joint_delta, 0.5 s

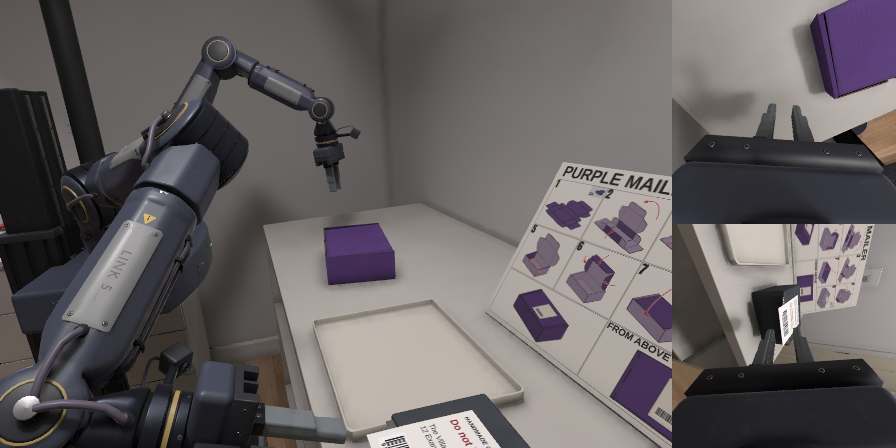R joints 45 62 -65 77 -58 -98 -41, 372 -686 100, 93 3 -37, 37 1 93, 26. L joints -8 36 -4 88 -21 54 -17, 538 189 166, 9 -2 -100, -54 -84 -3, 22. Torso joints 510. Base. Camera 355 -976 387, 14 95 -28, 98 -17 -8

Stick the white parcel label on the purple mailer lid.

R507514510457507521520500 L500500500500500500500500 B500500500
